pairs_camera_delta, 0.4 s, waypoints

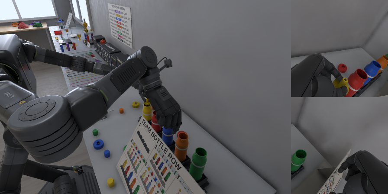R 71 93 545, 0 85 53, 67 40 -63, 29, tips 15 16 125, 15 77 126, 7 43 74, -10 40 66, -22 39 60. L 8 17 971, 13 89 -43, -99 8 -13, 2, tips 16 -35 124, 16 -60 126, 7 -44 65, -10 -42 58, -21 -41 53. Base. Camera 732, -1 -83 -56

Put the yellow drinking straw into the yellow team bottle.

R: position x=+0 y=+0 z=+0 grip=-1 thumb thumb_x=+0 thumb_y=+0 thumb_z=+0 index index_x=+0 index_y=+0 index_z=+0 middle middle_x=+0 middle_y=+0 middle_z=+0 ring ring_x=+0 ring_y=+0 ring_z=+0 little little_x=+0 little_y=+0 little_z=+0 | L: position x=+0 y=+15 z=+10 rotation rx=+0.1 ry=+0.0 rz=+0.0 grip=-2 thumb thumb_x=+0 thumb_y=-6 thumb_z=-2 index index_x=+1 index_y=+6 index_z=-2 middle middle_x=+0 middle_y=+0 middle_z=+0 ring ring_x=+0 ring_y=+0 ring_z=+0 little little_x=+1 little_y=+0 little_z=+0 | base forward=+0 left=+0 turn_left=+0.0
